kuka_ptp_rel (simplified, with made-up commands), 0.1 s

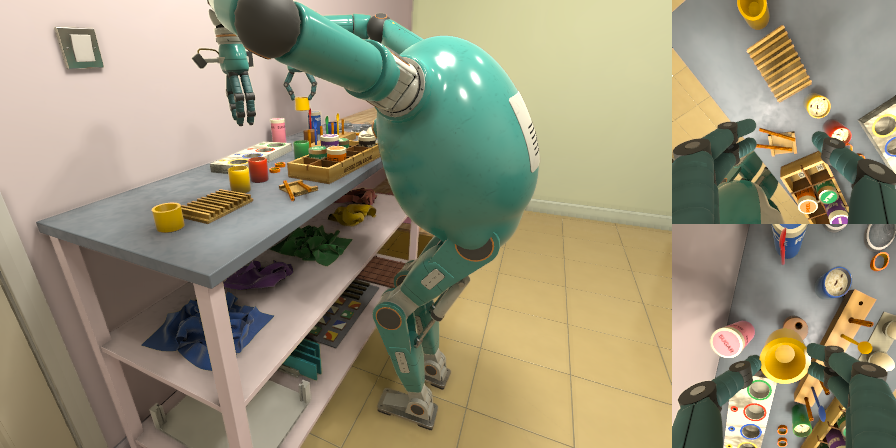R joints 135 63 -102 71 -64 90 10, 599 -247 1020, 0 -1 -100, -92 -39 1, 48, tips 0 -33 145, 12 32 147, -12 33 147. L joints 148 109 -100 121 -65 101 9, 370 361 1044, 0 0 -100, 83 -56 0, 61, tips 0 40 145, 12 -38 147, -12 -38 147. Torso joints 400. Base. Camera -236 1030 1167, 44 -80 -41, -88 -47 -3

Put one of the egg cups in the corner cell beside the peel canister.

R: PTP_REL {A1 1.20, A2 0.20, A3 0.56, A4 4.19, A5 0.34, A6 -0.37, A7 4.40}
R: GRIP(33.1)
L: GRIP(61.9)
